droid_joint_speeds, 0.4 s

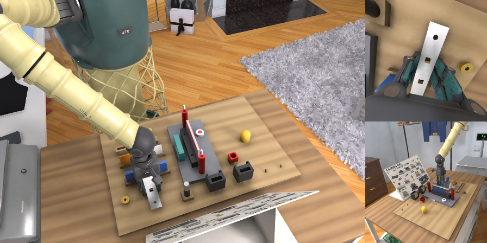R joints 121 26 26 104 -63 -40 63, 731 -215 32, 0 0 -100, -25 -97 0, 38. Torso joints 655. Base. Camera 1250 -379 894, -59 35 -73, 55 83 -4

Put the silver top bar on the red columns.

[0.02, 0.01, 0.01, 0.01, 0.01, -0.02, -0.01, 1.00, 0.000, 0.000, 0.000, 0.000]
